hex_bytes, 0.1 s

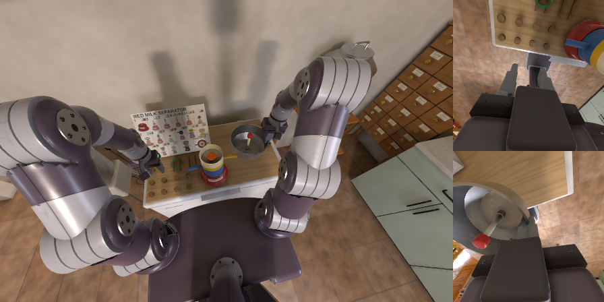R 192 576 430, -8 100 -1, 100 8 2, 3. L -307 601 280, 0 100 1, 98 0 21, 44. Base. Camera 886, 0 84 54, 100 0 0

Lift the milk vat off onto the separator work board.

8338D38C6800800800FFF8008057FF800800800885800800800
